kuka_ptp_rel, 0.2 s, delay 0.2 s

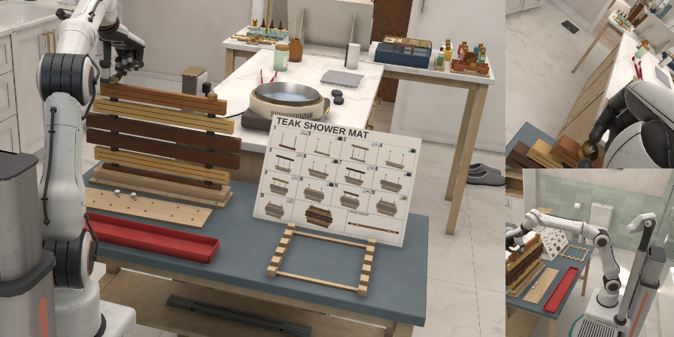R joints -20 16 67 -34 74 2, 697 208 314, 0 0 -100, 100 0 0, 14, tips 26 41 155, 25 90 156, 9 63 99, -14 59 88, -30 58 80. Torso joints 285. Base. Camera -881 -625 856, 88 23 -41, 28 -96 7

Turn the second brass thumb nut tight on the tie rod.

GRIP(9.5)
SET_thumb({thumb_x -9.4, thumb_y 5.5, thumb_z 0.1})
SET_index({index_x 10.3, index_y -5.2, index_z 0.2})
